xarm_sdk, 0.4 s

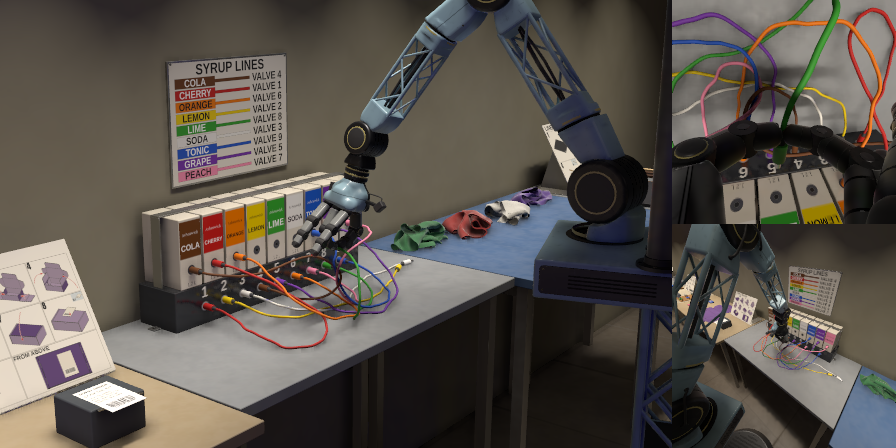R 694 -46 167, 24 14 -96, 31 93 21, 0, tips 0 -14 158, 30 113 166, 0 9 161, -30 112 166. Base. Camera -77 2043 781, 34 -91 -24, -94 -35 0
arm.set_servo_cartesian([694.1, -46.3, 167.2, 167.6, 10.0, 159.1])
arm.set_gripper_position(0)
arm.move_thumb(0.0, -14.0, 158.3)
arm.move_index(30.3, 113.4, 166.0)
arm.move_middle(0.0, 9.0, 160.6)
arm.move_ring(-30.3, 112.5, 166.4)
base.move(0.0, 0.0, 0.0)

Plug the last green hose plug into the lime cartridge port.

arm.set_servo_cartesian([772.5, -72.9, 141.8, 167.8, 6.8, 159.8])
arm.move_thumb(0.0, -10.6, 156.5)
arm.move_index(30.3, 110.7, 167.7)
arm.move_middle(0.0, 2.0, 156.9)
arm.move_ring(-30.3, 108.7, 168.7)
base.move(-0.1, 0.0, 0.0)
